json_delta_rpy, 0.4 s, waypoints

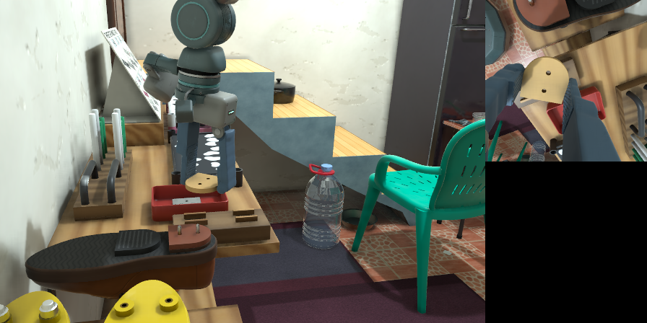R 399 -494 126, 6 -11 -99, 53 -84 12, 57. Camera 675 106 378, -50 -80 -33, -85 53 1

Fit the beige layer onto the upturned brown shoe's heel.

{"arm": {"position": {"x": 17.2, "y": 31.2, "z": 1.9}, "rotation": {"roll": 0.1, "pitch": 0.0, "yaw": 31.8}, "grip": 0.53}}
